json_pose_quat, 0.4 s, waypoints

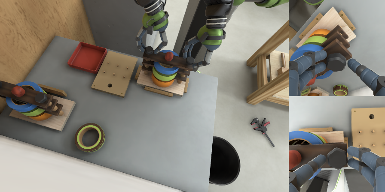R 425 -67 1013, 27 7 -96, 38 -92 4, 36, tips 0 -27 145, 12 26 147, -12 26 147. L 368 95 1014, 23 -15 -96, 46 89 -3, 36, tips 0 27 145, 12 -26 147, -12 -26 147. Base. Camera 820 149 1521, -38 -20 -91, -58 82 6
{"right": {"position": [0.425, -0.067, 1.013], "rotation": [0.009, -0.970, -0.197, -0.140], "gripper": 0.036, "thumb": [0.000, -0.027, 0.145], "index": [0.012, 0.026, 0.147], "middle": [-0.012, 0.026, 0.147]}, "left": {"position": [0.368, 0.095, 1.014], "rotation": [0.132, 0.230, 0.963, -0.048], "gripper": 0.036, "thumb": [0.000, 0.027, 0.145], "index": [0.012, -0.026, 0.147], "middle": [-0.012, -0.026, 0.147]}, "base": [0.000, 0.000, 0.000]}

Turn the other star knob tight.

{"right": {"position": [0.426, -0.068, 1.014], "rotation": [0.044, -0.906, -0.401, -0.132], "gripper": 0.037, "middle": [-0.012, 0.027, 0.147]}, "left": {"position": [0.368, 0.095, 1.015], "rotation": [0.138, 0.018, 0.990, -0.015], "gripper": 0.037, "thumb": [0.000, 0.028, 0.146], "index": [0.012, -0.027, 0.147]}}
